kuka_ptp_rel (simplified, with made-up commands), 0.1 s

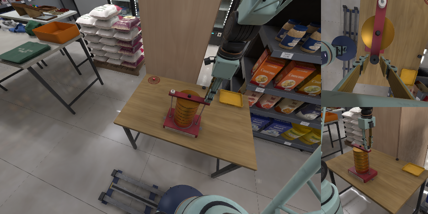R joints -13 19 125 0 36 -77, 581 133 362, 0 0 -100, 100 0 0, 45. Torso joints 166. Base. Camera 50 235 854, 58 21 -79, 34 -94 0

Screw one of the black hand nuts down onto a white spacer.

PTP_REL {A1 0.00, A2 -0.07, A3 0.04, A4 -0.02, A5 -0.01, A6 -8.96}
